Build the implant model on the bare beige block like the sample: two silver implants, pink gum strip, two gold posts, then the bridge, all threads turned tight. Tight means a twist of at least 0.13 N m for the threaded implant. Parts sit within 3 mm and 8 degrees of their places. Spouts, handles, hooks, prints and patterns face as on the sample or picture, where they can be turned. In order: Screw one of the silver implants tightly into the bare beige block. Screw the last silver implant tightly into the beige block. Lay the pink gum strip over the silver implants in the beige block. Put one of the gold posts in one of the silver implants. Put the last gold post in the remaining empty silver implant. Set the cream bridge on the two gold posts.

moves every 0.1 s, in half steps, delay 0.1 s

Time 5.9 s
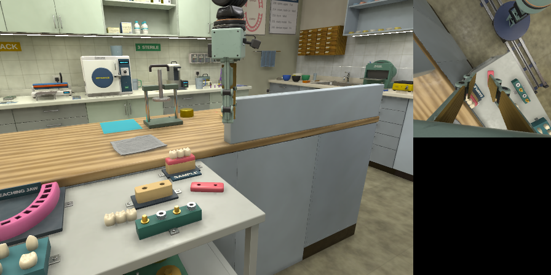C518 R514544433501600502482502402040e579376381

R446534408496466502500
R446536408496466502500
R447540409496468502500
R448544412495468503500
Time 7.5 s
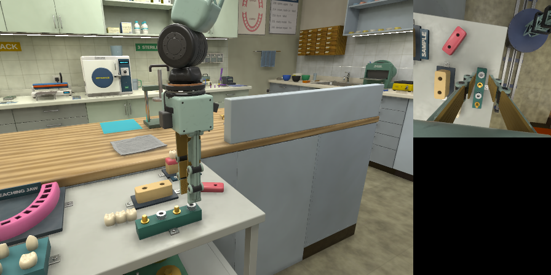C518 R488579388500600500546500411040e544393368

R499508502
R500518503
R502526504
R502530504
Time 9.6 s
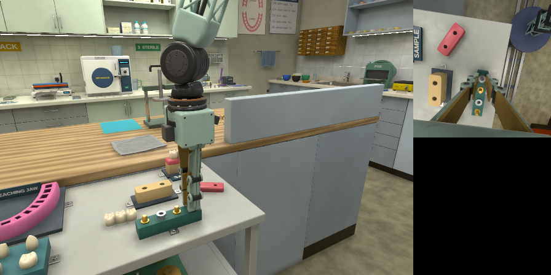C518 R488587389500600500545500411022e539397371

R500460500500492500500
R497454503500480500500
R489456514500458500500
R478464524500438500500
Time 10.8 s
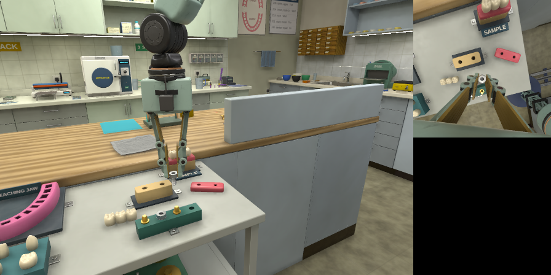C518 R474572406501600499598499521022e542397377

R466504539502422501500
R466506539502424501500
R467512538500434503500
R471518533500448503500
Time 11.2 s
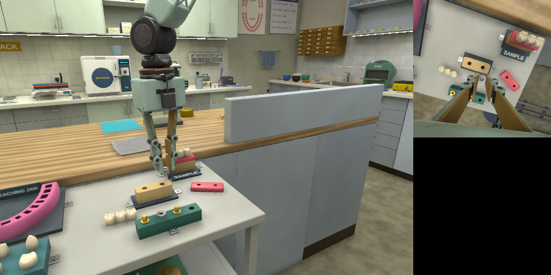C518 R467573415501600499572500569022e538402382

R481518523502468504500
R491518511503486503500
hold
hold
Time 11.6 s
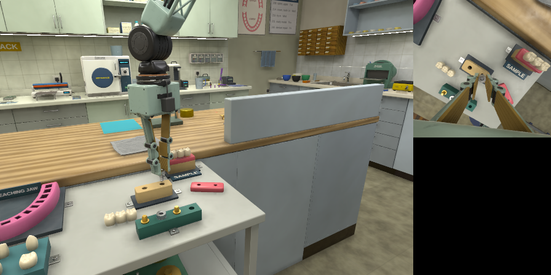C518 R464577418500600500561500579022e536405384

R501498498
hold
hold
R498504499
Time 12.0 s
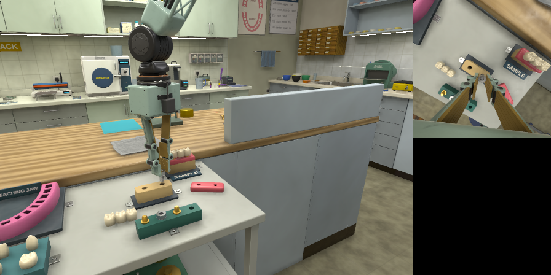C518 R464577418500600500561500579022e536405384

R498510499
R499516502
R500518500
R500520500
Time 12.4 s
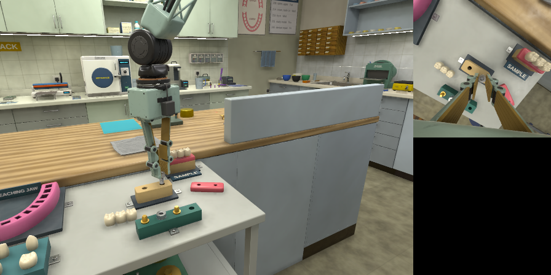C518 R464580418500600500561500579022e534407384

R500520500
R500518500
R500514500
R497508500
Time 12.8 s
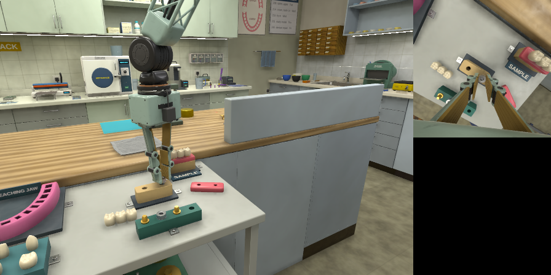C518 R464583418501600499561500579022e533409385

hold
hold
R497506500500534500500
R497506500502570501500
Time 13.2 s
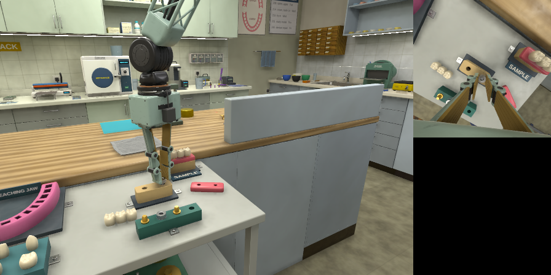C518 R464583418501600500568500573022e533409385

R497506500502584501500
R497506500500584500500
R499506502500584500500
R499506502500584500500
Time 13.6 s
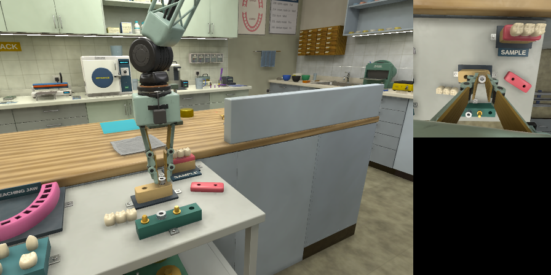C518 R464583418500600500598500520022e533409385

R498506499500584500500
R498506499500586500500
R500506500500586500500
R500506500500584500500
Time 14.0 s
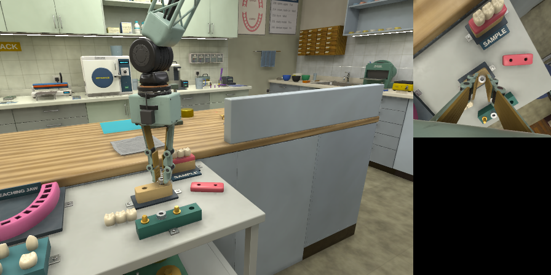C518 R464583418500600500591500458022e533409385

R500506500500584500500
R500506500500584500500
R500506500500584500500
R500506500500584500500
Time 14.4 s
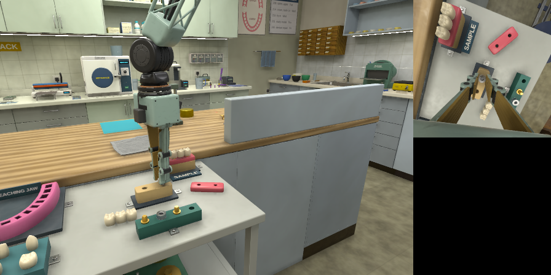C518 R464583418500600500550500413022e533409385

R500506500500584500500
R500506500500586500500
R500506500500586500500
R500506500500584500500
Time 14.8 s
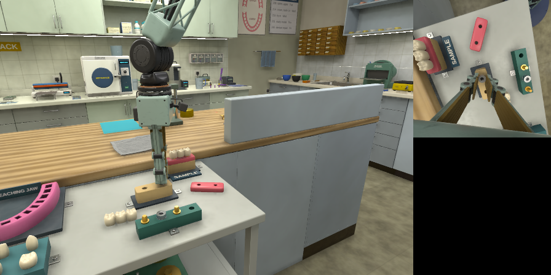C518 R464583418500600500490500401022e533409385

R498506499500584500500
R498506499500584500500
R498506499500584500500
R500506500500586500500
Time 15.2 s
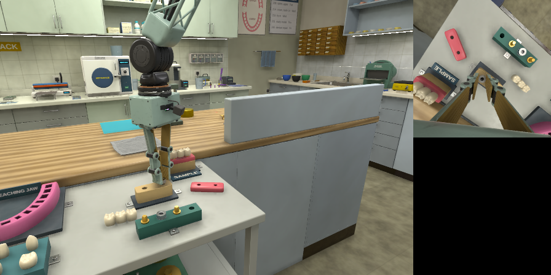C518 R464584418500600500434500425022e533409385

R498506499500586500500
R498506499500584500500
R500506497500584500500
R498506499500584500500
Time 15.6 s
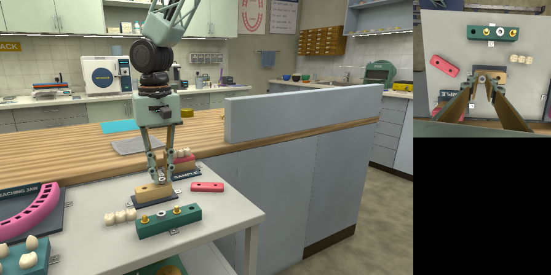C518 R464584418500600500402500478022e533409385

R498506499500584500500
R498506499500584500500
R498506499500586500500
R498506499500584500500
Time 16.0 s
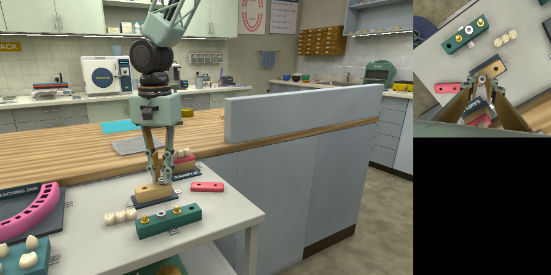C518 R464584418500600500408500539022e533409385

R498506499500584500500
R498506499500584500500
R498506499500584500500
R498506499500586500500
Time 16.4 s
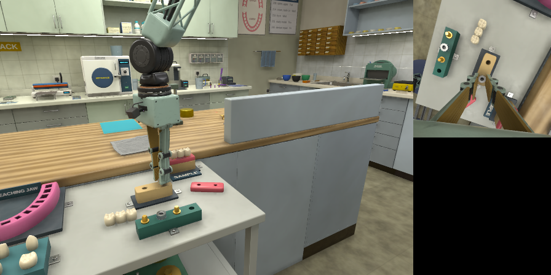C518 R464584418500600500448500585022e533409385

R498506499500586500500
R498506499499584502500
R498506499499584502500
R497506500500566500500
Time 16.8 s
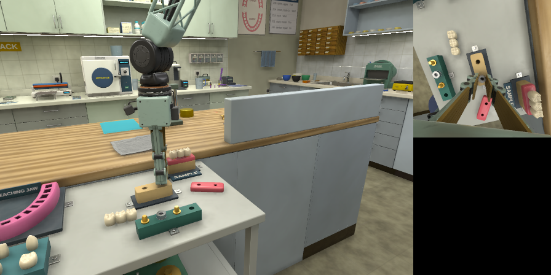C518 R464584418500600500508500600022e533409385

R498506499500532500500
hold
hold
R497506500500500500513
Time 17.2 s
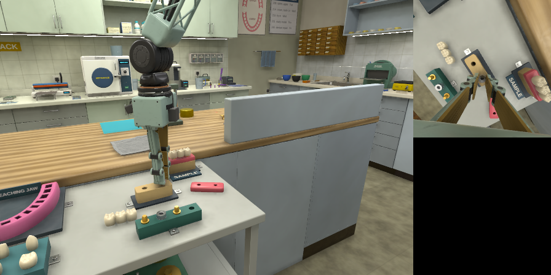C518 R464584418500600500521500598022e533409385

hold
hold
hold
R501498498500496500500
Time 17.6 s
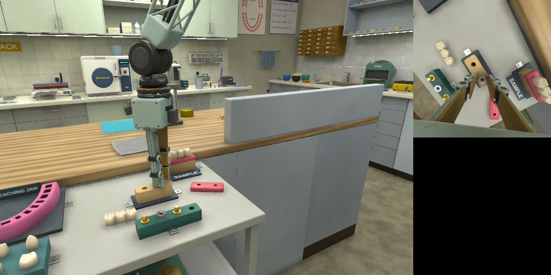C518 R464585418500600500521500598035e532409385

R500500500500466500500
R500500500500434500500
R500500500500420500500
R500500500500416500500
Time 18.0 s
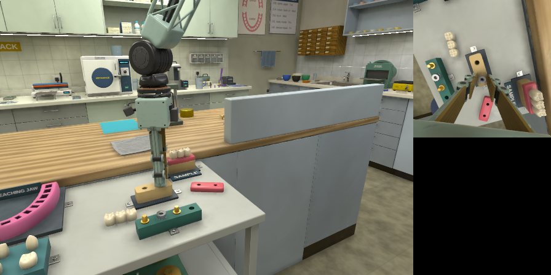C518 R464585418500600500482500598035e532409385

R500500500500416500500
R500500500500418500500
R500500500500418500500
R500500500500416500500
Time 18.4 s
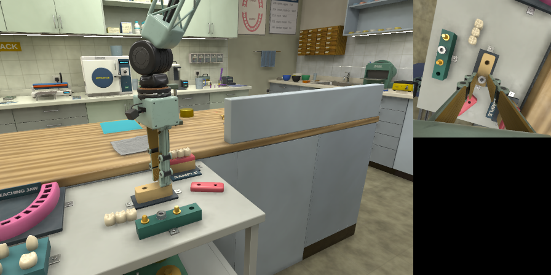C518 R464585418500600500428500569035e532409385

R500500500500416500500
R500500500498418499500
R500500500498418499500
R500500500500416500500
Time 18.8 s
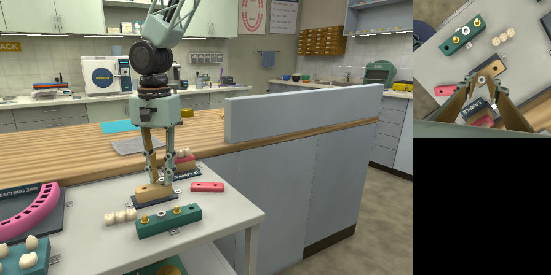C518 R464585418500600500401500514035e532409385

R500500500500416500500
R500500500500418500500
R500500500500418500500
R500500500500418500500
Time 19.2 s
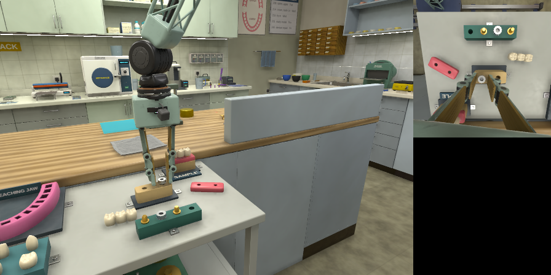C518 R464585418500600500412500453035e532409385

R500500500500418500500
R500502500500416500500
R500500500500416500500
R500500500500418500500
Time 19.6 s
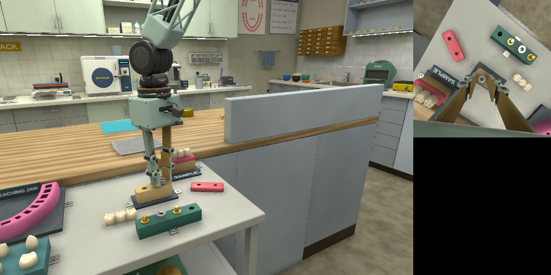C518 R464585418500600500455500410035e532409385

R500500500500418500500
R500500500500416500500
R500500500500416500500
R500500500500418500500
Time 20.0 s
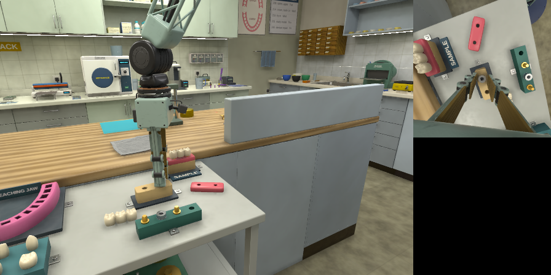C518 R464585418500600500516500401035e532409385

R500498500500418500500
R500500500500416500500
R500500500500416500500
R500500500500418500500
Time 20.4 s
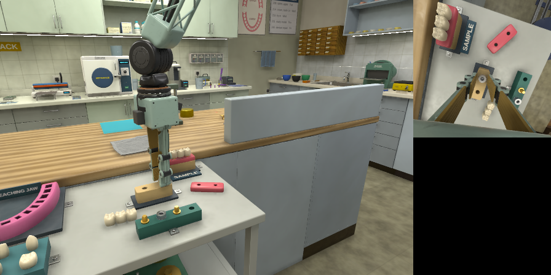C518 R464585418500600500571500429035e532409385

R500500500500418500500
R500500500500418500500
R500500500500416500500
R500500500500416500500
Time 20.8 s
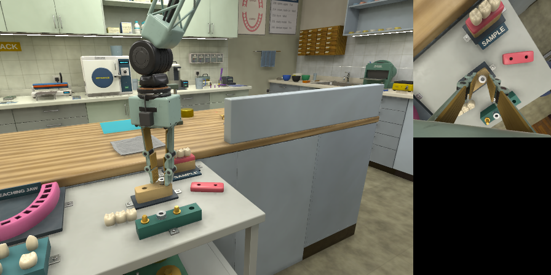C518 R464585418500600500599500484035e532409385

R500500500500418500500
R500500500500418500500
R500500500500416500500
R500500500500416500500
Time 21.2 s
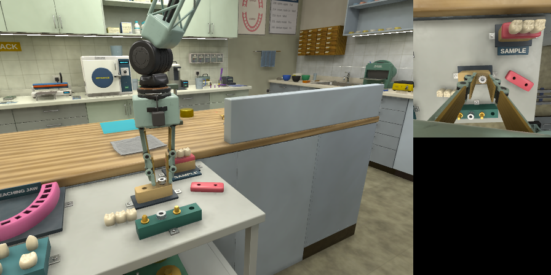C518 R464585418500600500590500544035e532409385

R500500500500418500500
R500500500500436500500
R500500500500468500500
hold
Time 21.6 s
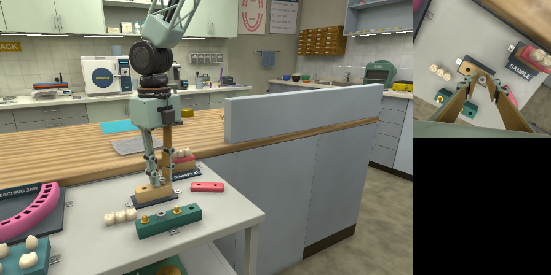C518 R464585418500600500561500579035e532409385

hold
R500500500500502500465
hold
hold
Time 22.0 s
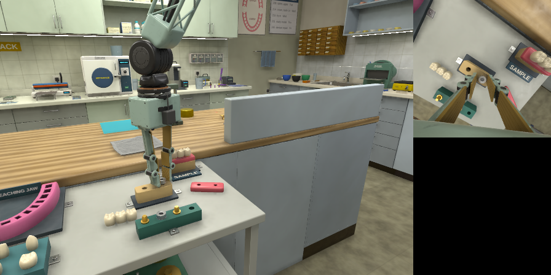C518 R464585418500600500561500579024e532409385

hold
hold
hold
R498500499500506500500
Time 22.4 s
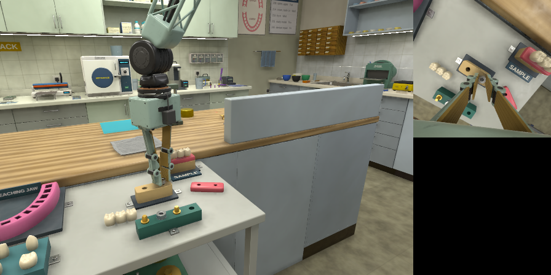C518 R464585418500600500562500579022e532409385

R500500497500534500500
R501500498500566500500
R501500498500582500500
R501500498500584500500
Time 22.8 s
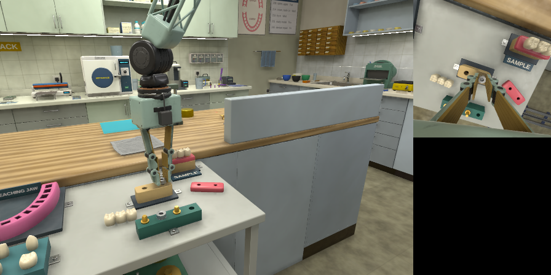C518 R464585418500600500587500548022e532409385

R500500497500584500500
R500500497500584500500
R500500497500584500500
R500500497500584500500
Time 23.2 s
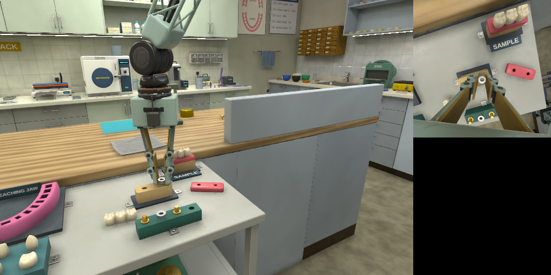C518 R464585418500600500599500489022e532409385

R500500497500584500500
R500500497500584500500
R500500497500584500500
R500500497500586500500
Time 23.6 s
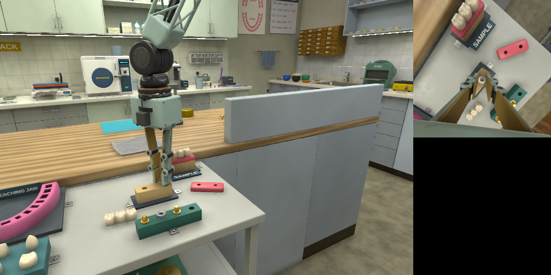C518 R464585418500600500574500433022e532409385

R498500499500586500500
R498500499500584500500
R498500499500584500500
R497500497500584500500
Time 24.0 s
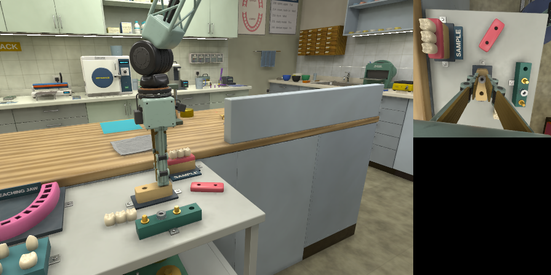C518 R464585418500600500521500402022e532409385

R498500499500584500500
R498500499500584500500
R498500499500586500500
R498500499500584500500
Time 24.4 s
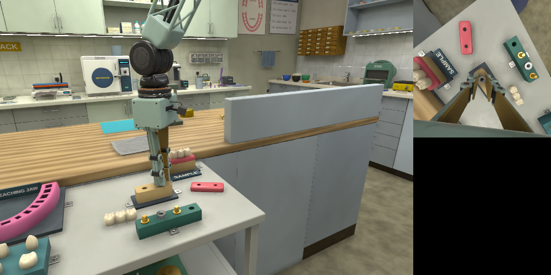C518 R464585418501600500460500409022e532409385

R498500499500584500500
R498500499500584500500
R498500499500584500500
R497500500500584500500
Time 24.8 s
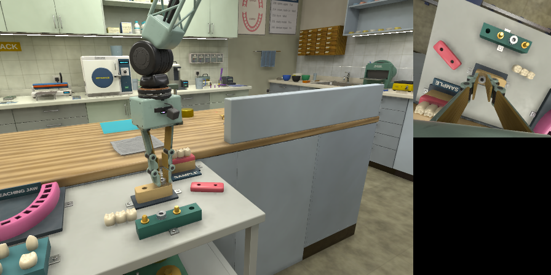C518 R464585417500600500414500449022e532409385

R500500500500584500500
R500500500502582501500
R500500500500582500500
R500500500500584500500
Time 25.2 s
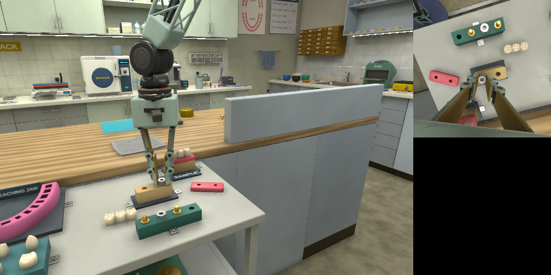C518 R464585417500600500400500509022e532409385

R500500500500584500500
R500500500500582500500
R500500500500582500500
R500500500500582500500
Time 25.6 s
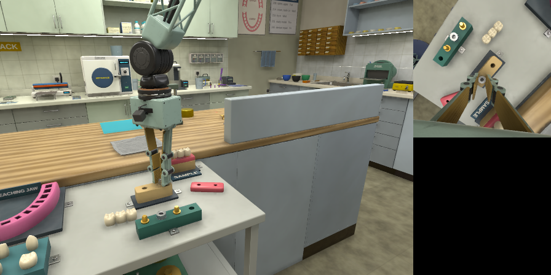C518 R464585417500600500424500565022e532409385

R500500500500584500500
R500500500500584500500
R500500500500584500500
R500500500500584500500
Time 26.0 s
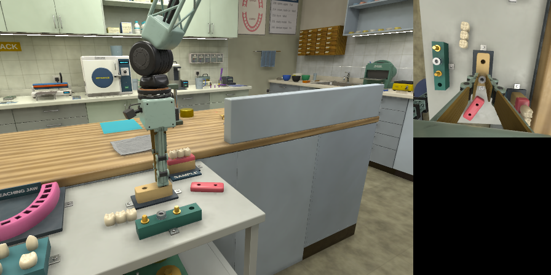C518 R464585418500600500477500597022e532410385

R501500498500582500500
R501500498500564500500
R501500498500532500500
hold
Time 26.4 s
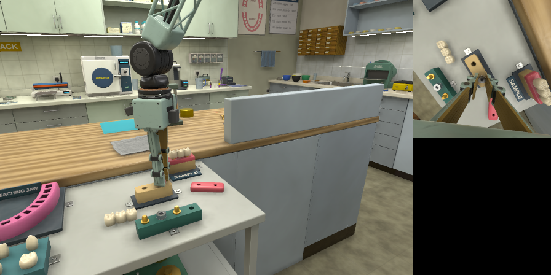C518 R464585418500600500522500598022e532410385

hold
R501500498500498500513
hold
hold
hold
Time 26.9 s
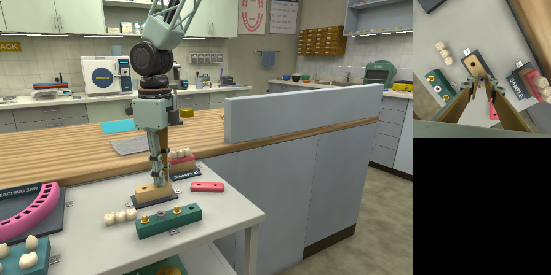C518 R464585418500600500522500598026e532410385

hold
hold
R500500500500494500500
R500500500500466500500
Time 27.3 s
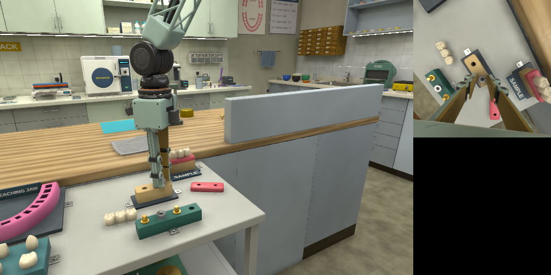C518 R464585417500600500521500598035e532409385

R500500500500434500500
R500500500500418500500
R500500500500416500500
R500500500500418500500
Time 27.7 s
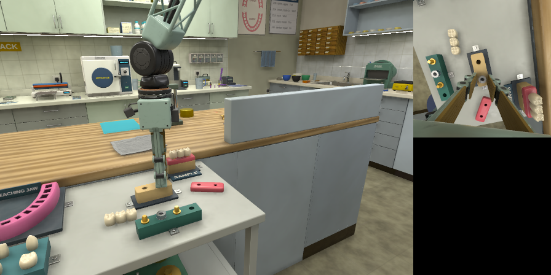C518 R464585417500600500474500596035e532409385

R500500500500418500500
R500500500500416500500
R500500500500416500500
R500500500500418500500
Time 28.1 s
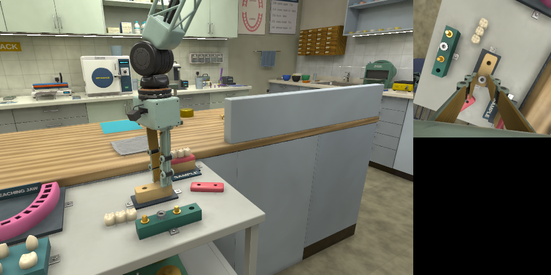C518 R464585417500600500422500563035e532409385

R500500500500418500500
R500500500500416500500
R500500500500416500500
R500500500500418500500
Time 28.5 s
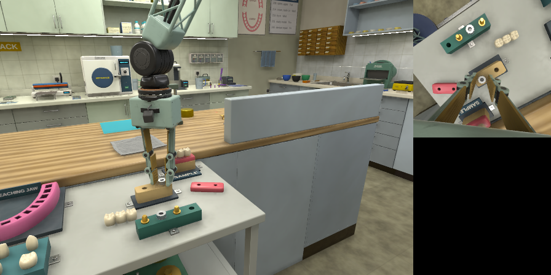C518 R464585417500600500400500506035e532409385

R500500500500418500500
R500500500500418500500
R500500500500416500500
R500500500500416500500
